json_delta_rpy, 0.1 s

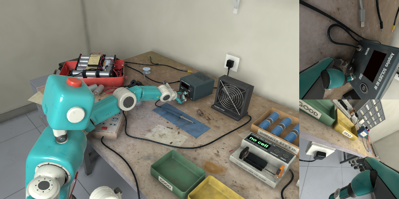R 365 -233 813, 0 0 -100, 100 0 0, 63, tips 10 -8 81, 14 69 82, 3 70 83, -8 70 80, -19 69 68. L 536 492 803, 86 48 14, -2 -25 97, 3, tips 10 -31 82, 11 -58 83, 4 -30 42, -6 -29 37, -14 -28 34. Camera 393 -554 1430, -4 84 -54, 100 5 1

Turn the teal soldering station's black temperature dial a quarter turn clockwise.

{"left": {"position": {"x": 0.6, "y": -0.9, "z": -0.1}, "rotation": {"roll": 3.5, "pitch": 3.0, "yaw": -1.0}, "grip": 0.00}}
